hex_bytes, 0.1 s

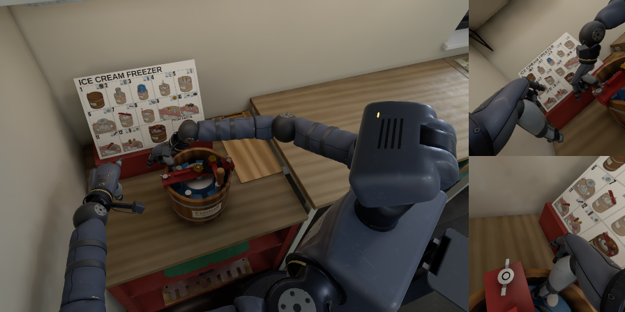R -209 917 649, -4 97 -25, -90 8 42, 69, tips 14 -10 123, 15 104 124, 6 44 74, -10 40 66, -21 39 60. L -292 766 507, -5 87 49, 9 50 -86, 69, tips 15 10 123, 15 -104 124, 6 -44 74, -9 -40 66, -21 -39 60. Base. Camera 1063, 5 78 62, 100 -6 0

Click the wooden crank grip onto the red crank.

80080080080080080054B800800800800800800800800800800800800800800800800800800800800800483800800800800800800800800800800800800800800800800800800
